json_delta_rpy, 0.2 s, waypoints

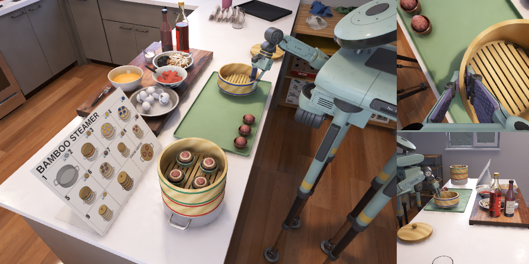R 548 -48 79, 6 40 -92, 99 -15 -1, 10. Base. Camera 11 974 809, 48 -55 -68, -75 -66 0

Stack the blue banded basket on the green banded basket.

{"arm": {"position": {"x": -5.6, "y": 12.4, "z": 5.0}, "rotation": {"roll": -0.2, "pitch": -0.6, "yaw": -0.5}, "grip": 0.00}, "base": {"forward": 0.0, "left": -0.1, "turn_left": 0.0}}
